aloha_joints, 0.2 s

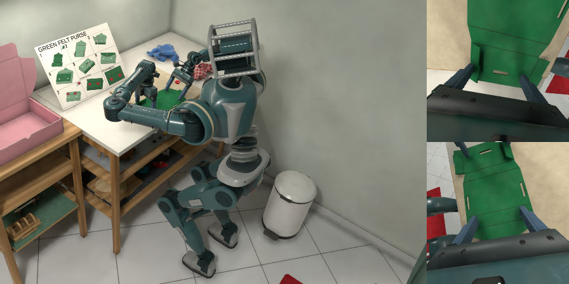R joints 105 62 -113 122 -68 44 -34, 396 -123 29, 9 62 -78, 99 -13 0, 90. L joints 87 26 -83 104 88 -97 159, 425 61 33, 1 0 -100, -99 14 -1, 100. Torso joints 243. Base. Camera -572 1257 1154, 34 -69 -64, -82 -55 14
[1.522, 0.454, -1.442, 1.807, 1.539, -1.686, 2.775, 0.91, 1.834, 1.077, -1.971, 2.132, -1.193, 0.764, -0.593, 0.82, 0.243, 0.000, 0.000, 0.000]

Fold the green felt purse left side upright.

[1.511, 0.455, -1.449, 1.809, 1.531, -1.679, 2.775, 0.91, 1.831, 1.073, -1.981, 2.136, -1.217, 0.753, -0.579, 0.82, 0.243, 0.000, 0.000, 0.000]
